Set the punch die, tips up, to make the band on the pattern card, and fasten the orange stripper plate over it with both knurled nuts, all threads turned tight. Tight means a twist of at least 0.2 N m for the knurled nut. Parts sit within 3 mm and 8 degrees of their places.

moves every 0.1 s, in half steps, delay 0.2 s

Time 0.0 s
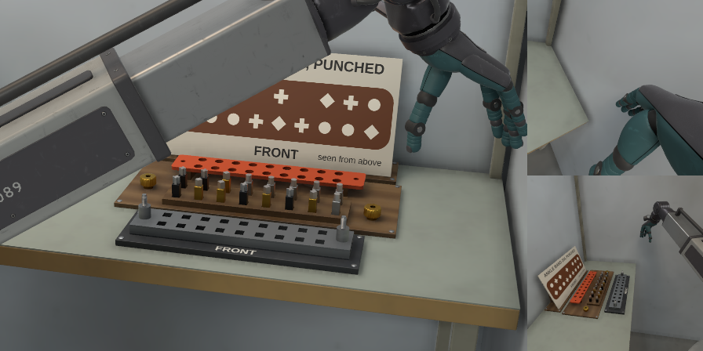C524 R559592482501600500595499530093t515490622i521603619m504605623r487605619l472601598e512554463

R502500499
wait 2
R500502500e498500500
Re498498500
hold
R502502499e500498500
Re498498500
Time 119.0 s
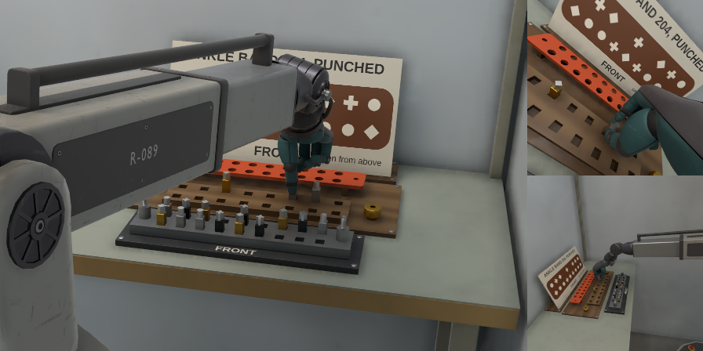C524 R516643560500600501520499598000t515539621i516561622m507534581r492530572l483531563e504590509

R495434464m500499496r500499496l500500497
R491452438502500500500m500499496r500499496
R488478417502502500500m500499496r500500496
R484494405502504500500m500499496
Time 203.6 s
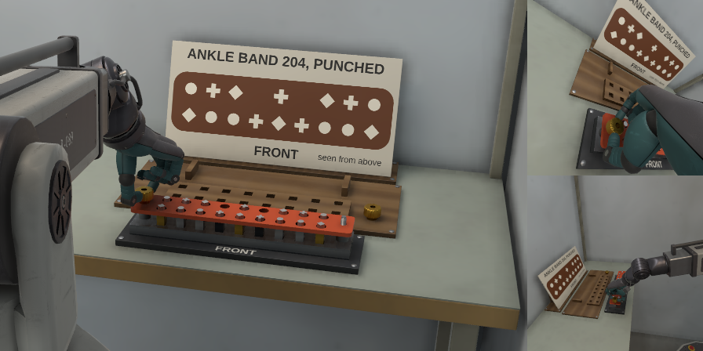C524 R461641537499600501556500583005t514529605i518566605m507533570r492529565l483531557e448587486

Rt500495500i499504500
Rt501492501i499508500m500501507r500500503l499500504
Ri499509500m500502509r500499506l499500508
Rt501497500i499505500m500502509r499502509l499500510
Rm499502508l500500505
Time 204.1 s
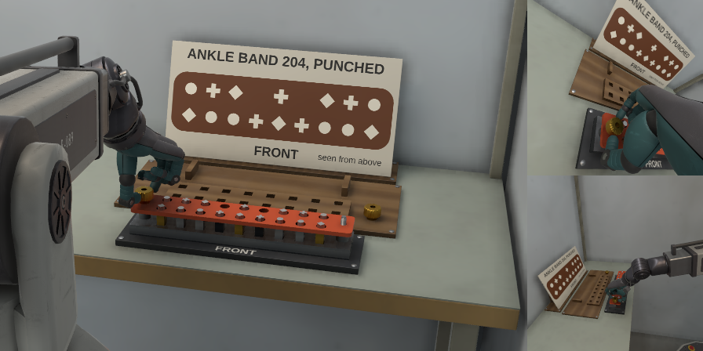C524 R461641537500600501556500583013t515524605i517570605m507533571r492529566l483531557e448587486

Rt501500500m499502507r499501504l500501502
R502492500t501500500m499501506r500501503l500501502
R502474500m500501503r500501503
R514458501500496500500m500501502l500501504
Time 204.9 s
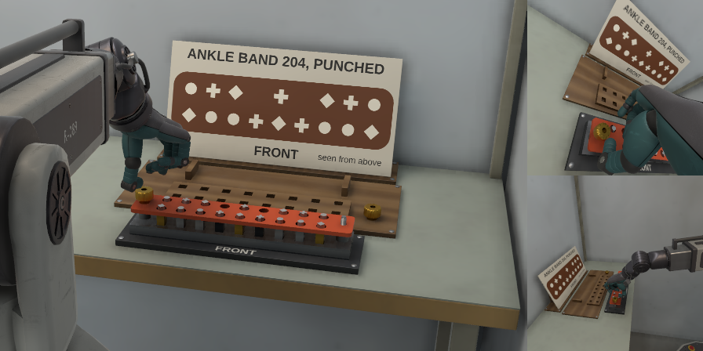C524 R465633537500600501553500585021t517520605i516576606m506536586r491531578l482532569e452581486

R593500515502464499500
R596502513500464498500
R596502513500464500500
R596502513502464500500
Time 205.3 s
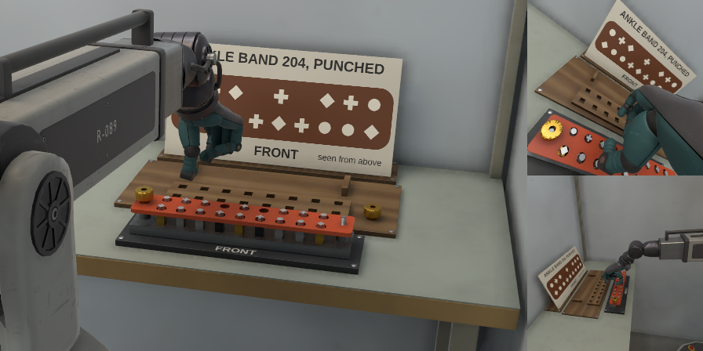C524 R484631540499600501531500595021t517520605i516576606m506536586r491531578l482532570e473579488

R594502513502464500500
R596502513500464500500
R596502513500464500500
R596502513500462498500
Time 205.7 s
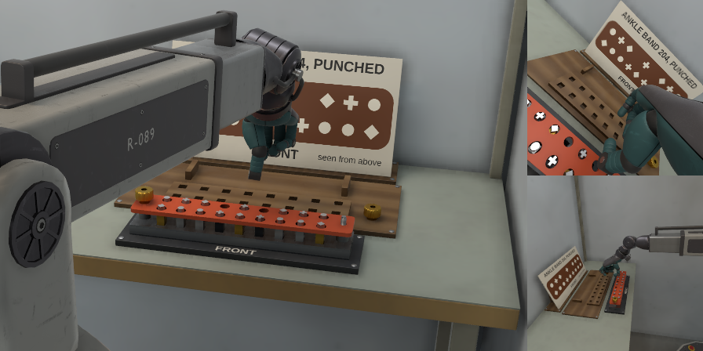C524 R504631543499600501504499600021t517520605i516576606m506536586r491531578l482532570e497580492

R596502513500462498500
R594502513500464500500
R596502513500464500500
R589510514500464500500
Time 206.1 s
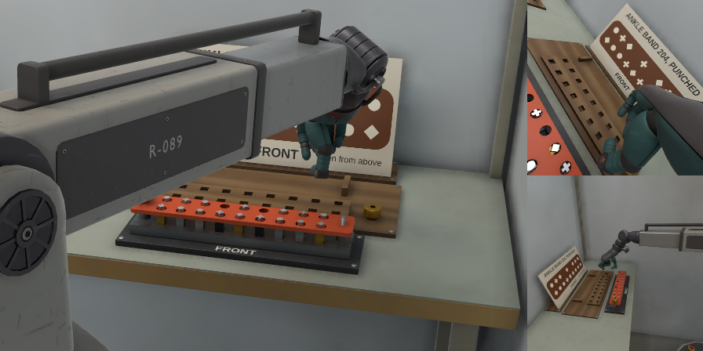C524 R524631547500600501476499597021t517520605i516576606m506536586r491531578l482532570e521580499

R578532511500464500500
R558548508500470500500
R528550503500486500500
R508540502
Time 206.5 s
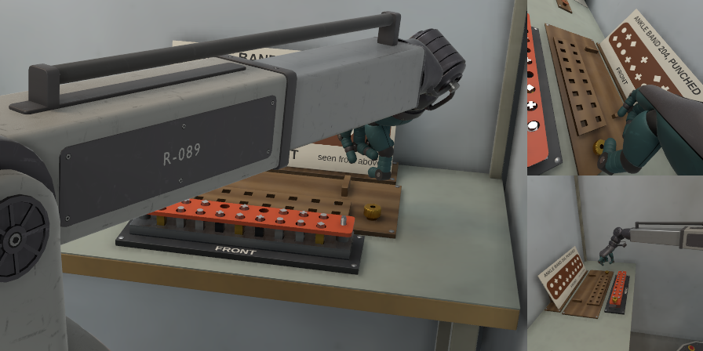C524 R543635549500600501450499587021t517520605i516576606m506536586r491531578l482532570e545583507

R500520500500500500500
hold
hold
R500512498
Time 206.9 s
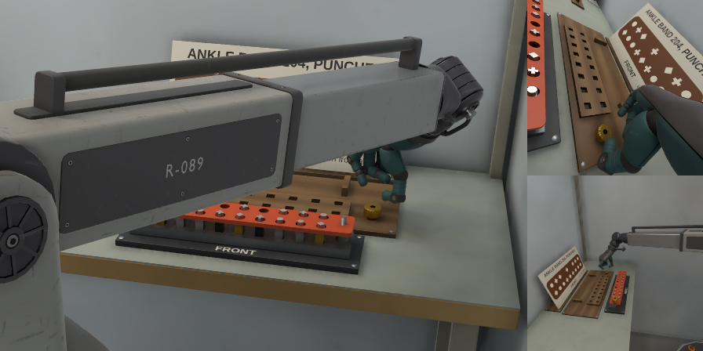C524 R547643550499600501445499583021t517520605i516576606m506536586r491531578l482532570e550591509

R501524496
R502528499
R502528499
R500528498
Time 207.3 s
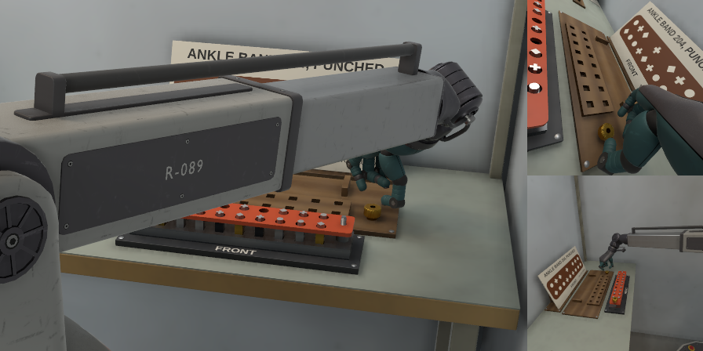C524 R547645550500600501444499583021t517520605i516576606m506536586r491531578l482532570e550593509

R500522500
R502512500
hold
hold
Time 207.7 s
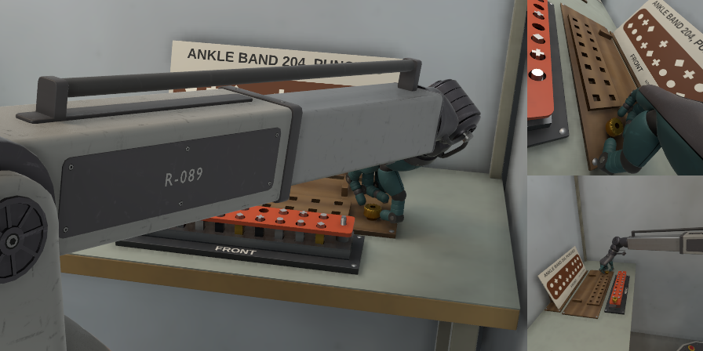C524 R547651550499600501445499583021t517520605i516576606m506536586r491531578l482532570e550598509

R500500500
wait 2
Rt500503499i500496500
Rt501504499i501495500
Rt501504499i501495500
Rt501504499i501495499
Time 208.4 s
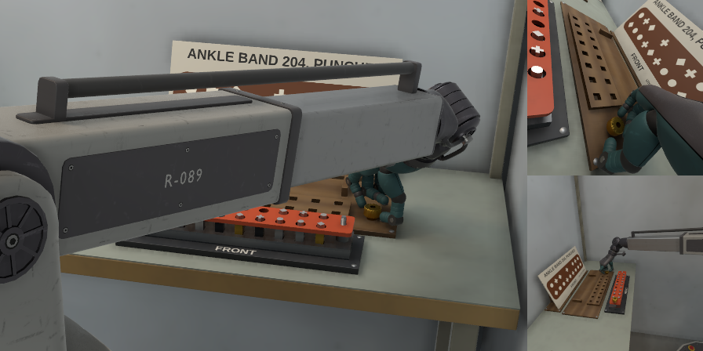C524 R547652550500600501445499583018t517522605i517574606m506536586r491531578l482532570e550598509

Ri500495499
Rt500503500i500495500
Ri501495500
Rt500503500i501495499
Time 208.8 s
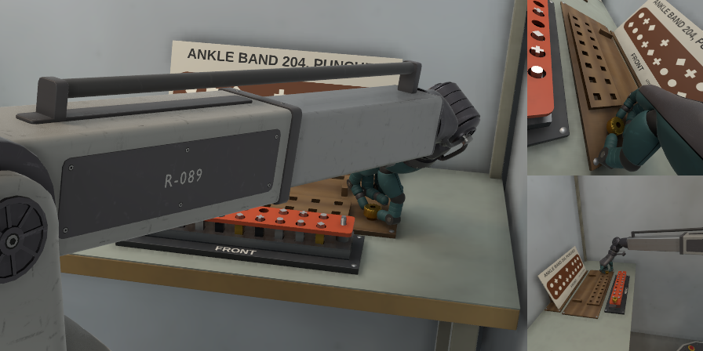C524 R547652550500600501445499583011t518526604i518568605m506536586r491531578l482532570e550598509

Rt500499500i500499500
Rt500501499i500498499m500499499r500500499l501500500
Rt500504498i500495497m500498496r500499496l501499497
Rt500506498i501494497l502499496
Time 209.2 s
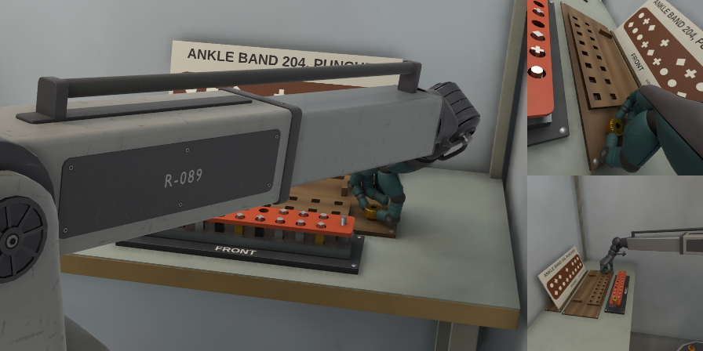C524 R547652550500600501445499583009t517527604i518565605m506536586r491531578l482532570e550598509

R500492500m500498496r500499496
R500480500t500507497i501493497m500498496r500499496l502500496
R502466500500498500500t501507497m500499496r500499496l501499496
R502456499500492500500m501499496r500499496l501499496
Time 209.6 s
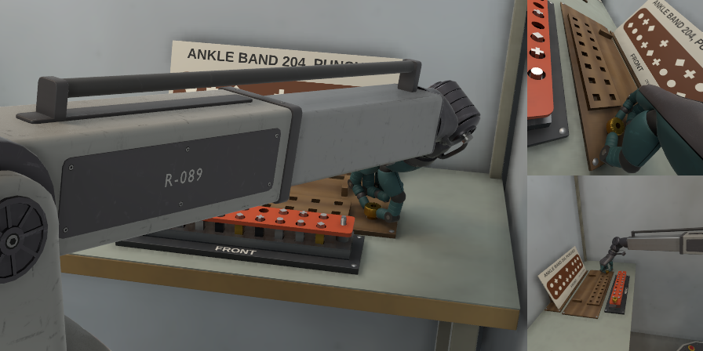C524 R547651550500600501445499583006t517528604i518564605m506534582r492530574l483531566e550598509

R500454498500482500500m501499496r500499496l501499496
R500458498500472500500m500499496r500499496
R499458498500466500500m500499496r500499496l500500498
R496462491500464500500m500499496r500499496l500501498
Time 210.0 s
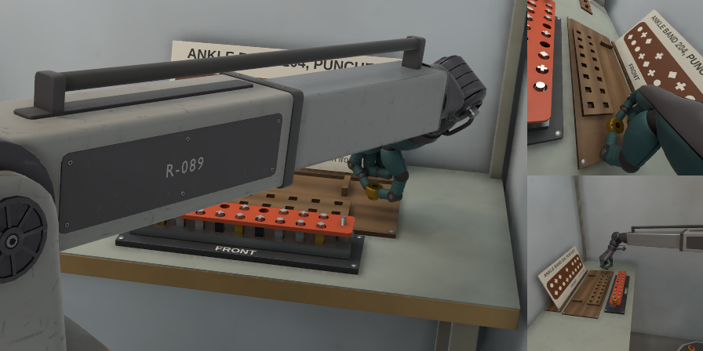C524 R547642549500600501437499577005t518529605i518564605m507533577r492529570l484530560e551591510

R490468481500462500500
R486478474500464500500m500500497r500500497l500501499
R483486467498464501500
R482494465498462501500
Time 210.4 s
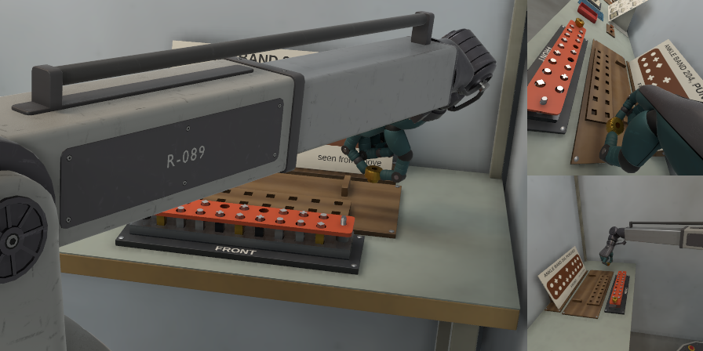C524 R545634547501600501418500557004t518529605i518564605m507532572r492528566l483531558e554583513

R480498464500462502500m500501499r500501498
R480500464500462500500
R480502464498464500500
R480500464498464500500
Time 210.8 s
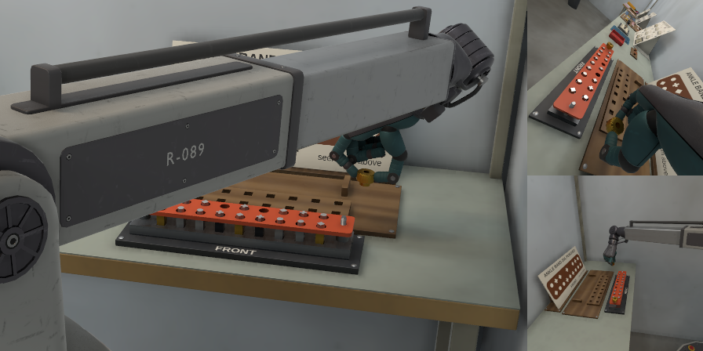C524 R541633539500600501405499532005t518529605i518564605m507532570r492528565l483531557e553582513

R480500464498464501500
R480500464498462501500
R480502466500462500500
R480504466500464500500
